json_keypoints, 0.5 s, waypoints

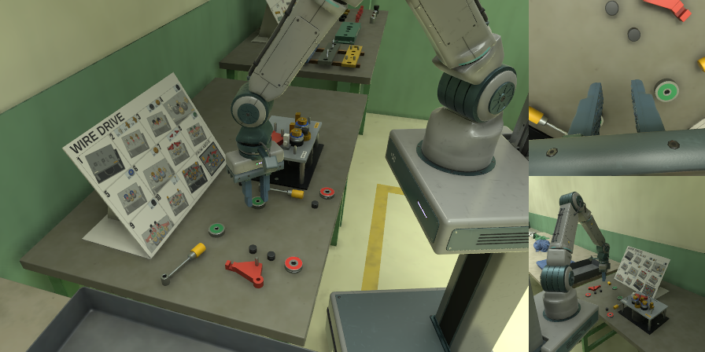R 508 58 126, -1 -1 -100, 92 40 -1, 27. Base. Camera 512 746 677, -3 -81 -58, -100 4 -1
{"arm": {"points": [509.3, 59.0, 245.5, 486.9, 48.5, 125.8, 530.0, 67.5, 125.3]}, "base": [0.0, 0.0, 0.000]}

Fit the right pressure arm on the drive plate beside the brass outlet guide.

{"arm": {"points": [510.5, 193.0, 191.1, 488.3, 182.7, 71.3, 531.4, 201.8, 71.0]}}
